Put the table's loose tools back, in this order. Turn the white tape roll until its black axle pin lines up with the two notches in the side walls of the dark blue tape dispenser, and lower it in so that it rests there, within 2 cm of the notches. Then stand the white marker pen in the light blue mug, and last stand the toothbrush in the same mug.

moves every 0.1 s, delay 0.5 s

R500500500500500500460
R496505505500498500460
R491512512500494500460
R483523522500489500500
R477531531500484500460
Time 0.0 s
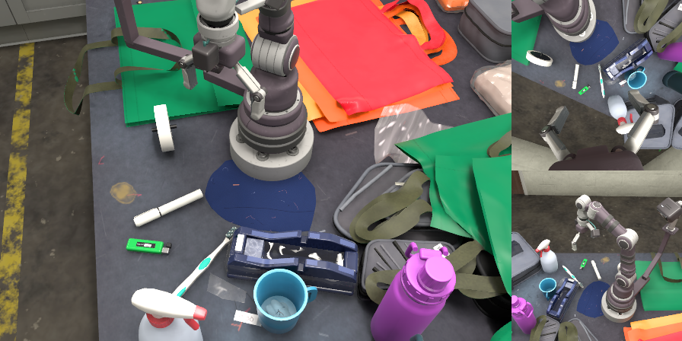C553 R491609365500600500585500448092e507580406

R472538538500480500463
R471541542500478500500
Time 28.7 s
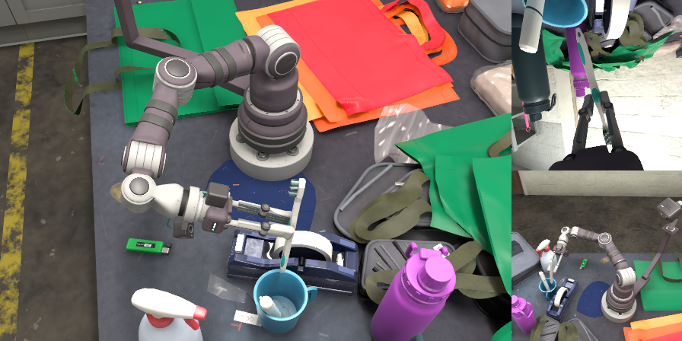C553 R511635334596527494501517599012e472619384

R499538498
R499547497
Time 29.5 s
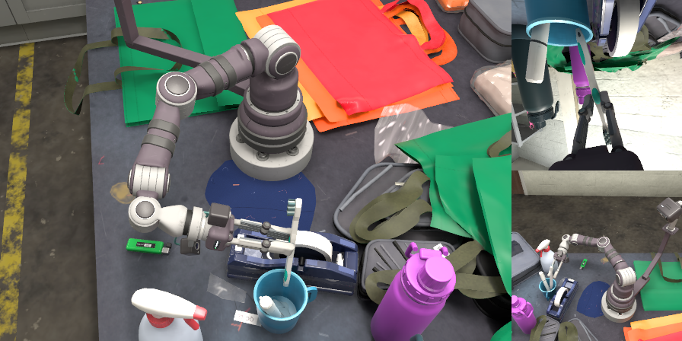C553 R511647333597524493503517598012e472625383

hold
hold
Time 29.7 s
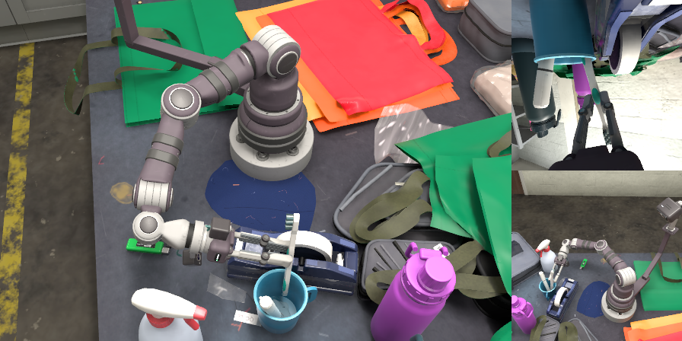C553 R511655333597524493503517598012e473629381

hold
R500500500500500500517
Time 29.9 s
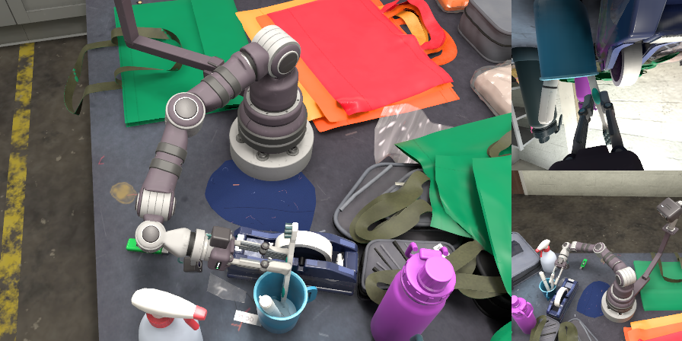C553 R511660332597525493503517598012e475633380

hold
hold
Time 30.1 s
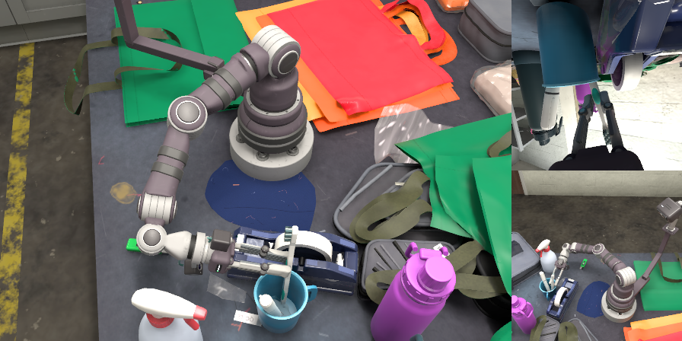C553 R511661332597525493503517598012e475633379

hold
hold
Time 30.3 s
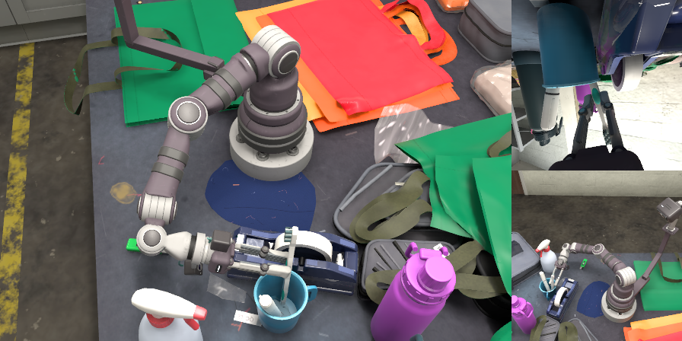C553 R511661332597525493503517598012e475633379

hold
hold
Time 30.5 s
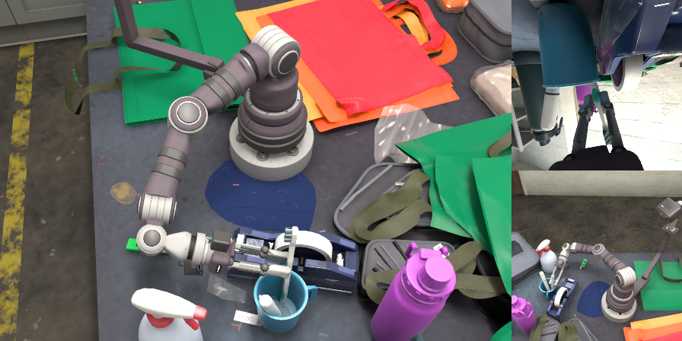C553 R511661332597525493503517598015e475633379

hold
R498499500
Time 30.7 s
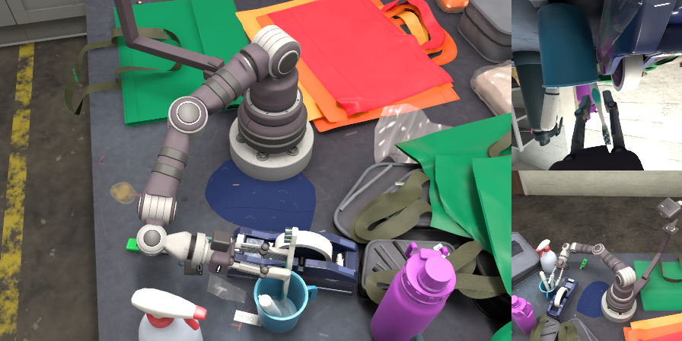C553 R511661332597525493503517598029e475633379

R489492502
R478484505
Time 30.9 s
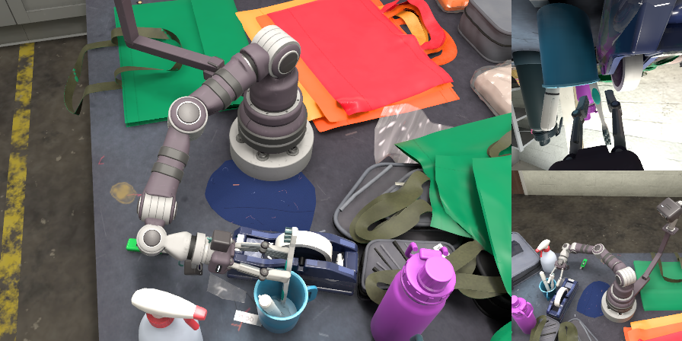C553 R511661332597525493503517598029e475633379

R466475512
R459470518500500500540
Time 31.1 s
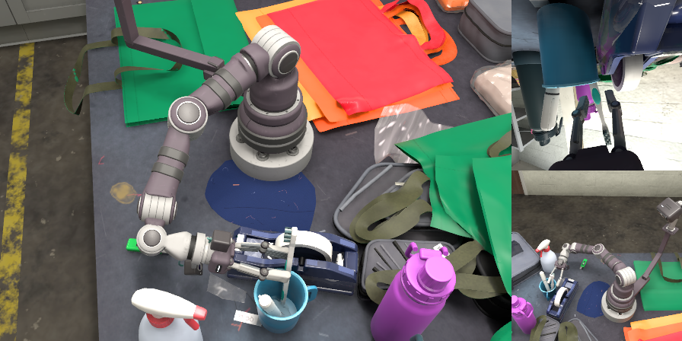C553 R511661332597525493503517598029e475633379

R460471522500500500540
R466475523500500500540
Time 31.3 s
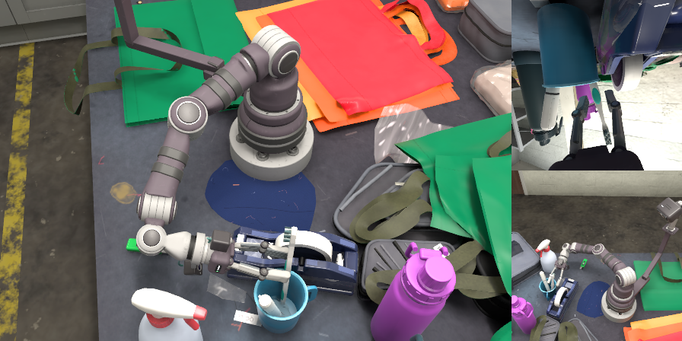C553 R510661332597525493503517598029e475633379

R478484517500500500540
R489491510500499499540
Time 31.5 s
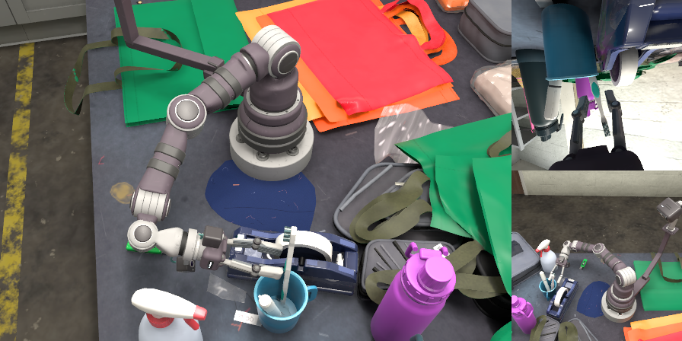C553 R505657333597525493503517598029e474632380

R497497503500499499540
R500499501500499500536
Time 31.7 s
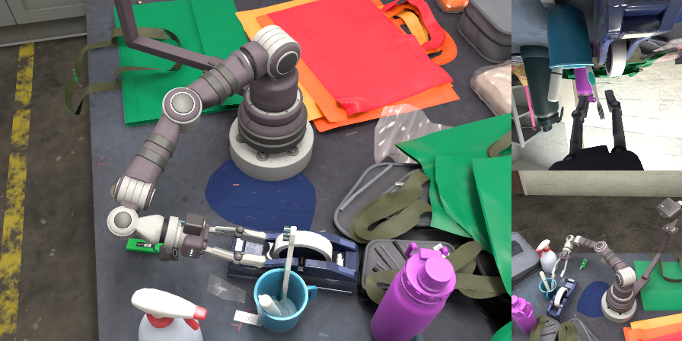C553 R498652337597525493503517598032e472630382

R500500500500500500500
hold
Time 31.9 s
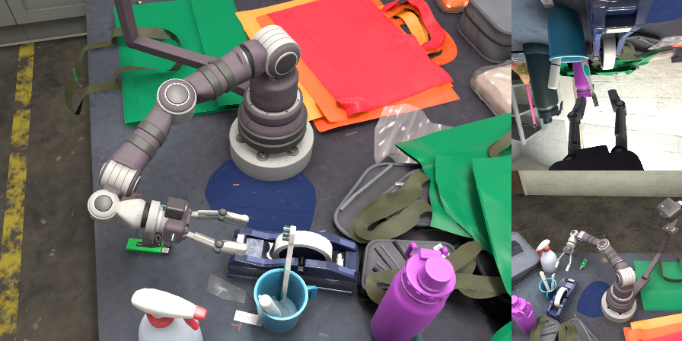C553 R494649339596525493503517598043e471629383

hold
hold
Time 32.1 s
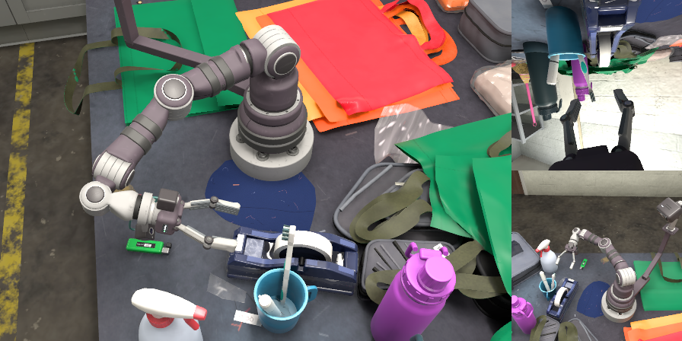C553 R492648341597525493503517598065e470628385

hold
hold
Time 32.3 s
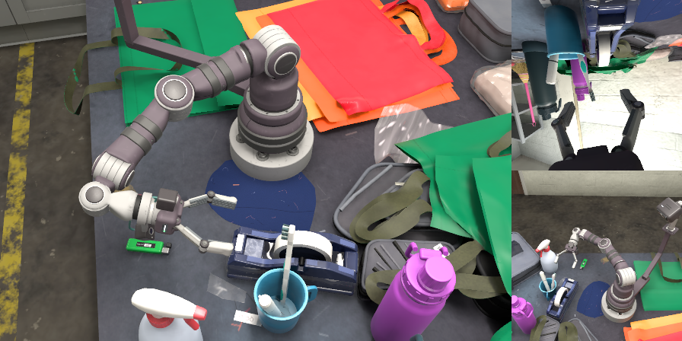C553 R492648341597525493502517598082e470628385

hold
hold
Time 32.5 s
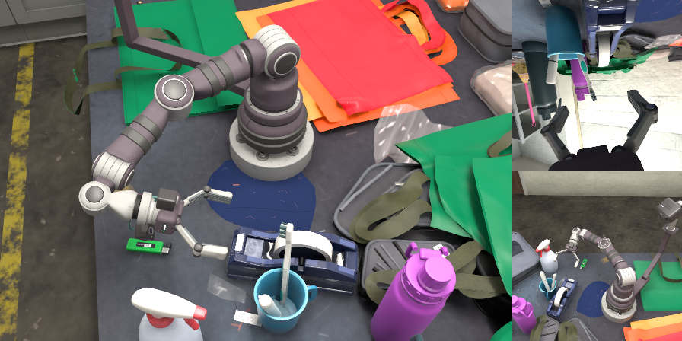C553 R492648341597525493503517598092e470628385

hold
hold
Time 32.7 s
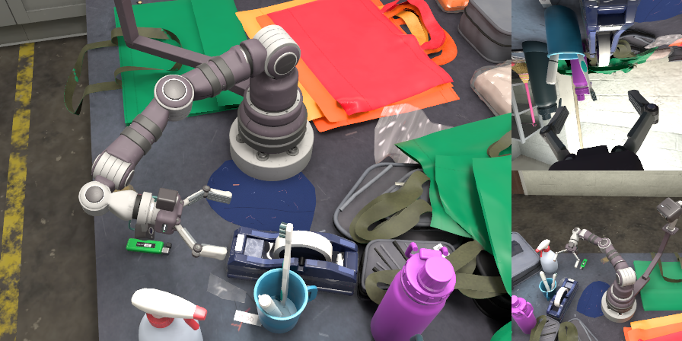C553 R492648341597525493503517598092e470628385

hold
hold
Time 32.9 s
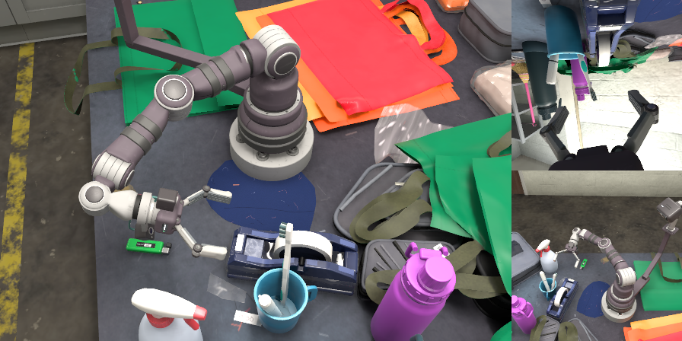C553 R492648341597525493503517598092e470628385

hold
hold
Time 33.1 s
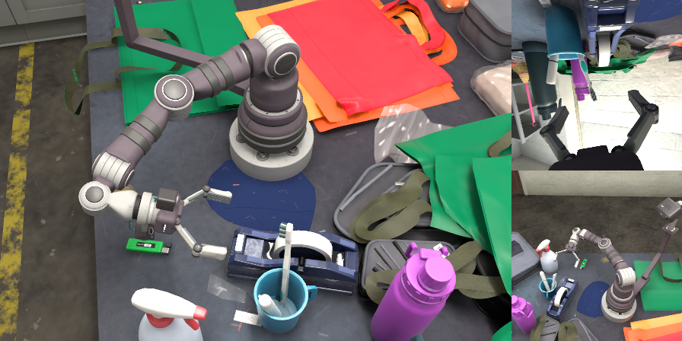C553 R492648341597525493503517598092e470628385

hold
hold
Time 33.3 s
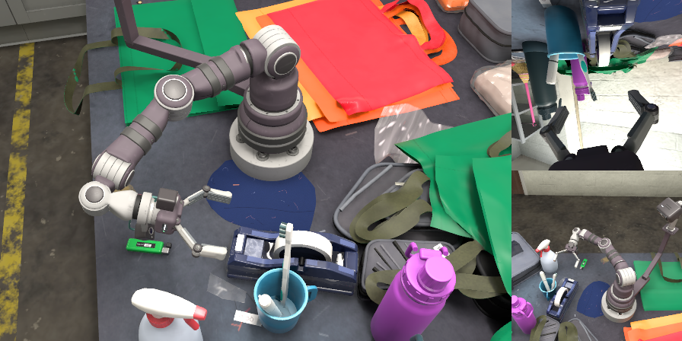C553 R492648341597525493503517598092e470628385

done
